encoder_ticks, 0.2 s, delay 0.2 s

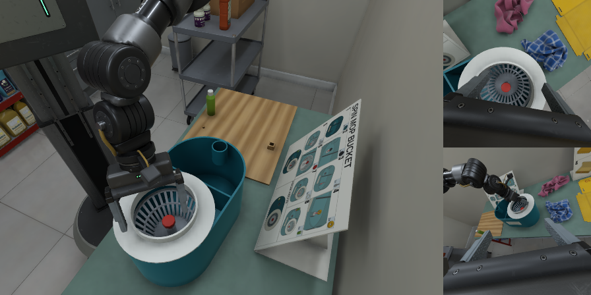R joints 73 65 -42 144 -62 0 -44, 442 -199 460, 47 69 -55, 66 -69 -30, 110. L joints 96 9 -112 81 -57 -9 -35, 651 58 234, 37 -12 -92, -30 -95 1, 110. Torso joints 915. Base. Camera 931 16 705, -54 41 -74, 60 80 0
2884,2791,1565,3684,1338,2049,1552,110,3146,2151,776,2964,1400,1949,1648,110,915,0,0,2048

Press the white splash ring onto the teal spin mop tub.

2883,2790,1565,3683,1338,2049,1551,110,3121,2159,760,2911,1432,1960,1594,110,915,0,0,2048
